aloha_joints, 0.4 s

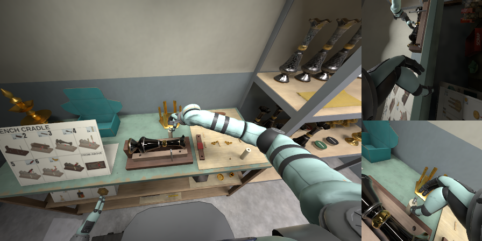R joints 55 33 -58 94 58 -66 85, 522 -4 959, -6 36 -93, 99 17 0, 40, tips 13 13 104, 17 66 105, 3 66 105. L joints 11 58 -99 82 -58 -106 153, 245 370 758, 84 22 -50, -52 59 -61, 44, tips 13 -10 104, 17 -67 105, 3 -67 105. Torso joints 331. Base. Head -6 44. Camera 97 -7 1462, 68 -8 -73, -11 -99 1
[0.186, 1.020, -1.728, 1.429, -1.012, -1.851, 2.668, 0.55, 0.013, -0.010, 0.104, 0.017, -0.067, 0.105, 0.003, -0.067, 0.105, 0.967, 0.582, -1.009, 1.634, 1.013, -1.157, 1.482, 0.50, 0.013, 0.013, 0.104, 0.017, 0.066, 0.105, 0.003, 0.066, 0.105, 0.331, 0.000, 0.000, 0.000, -0.110, 0.774]

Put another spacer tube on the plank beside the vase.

[0.186, 1.022, -1.728, 1.433, -1.012, -1.851, 2.666, 0.55, 0.013, -0.010, 0.104, 0.017, -0.067, 0.105, 0.003, -0.067, 0.105, 0.946, 0.797, -1.000, 1.867, 1.059, -1.187, 1.329, 0.50, 0.012, 0.012, 0.104, 0.018, 0.065, 0.105, 0.003, 0.066, 0.105, 0.331, 0.000, 0.000, 0.000, -0.110, 0.774]
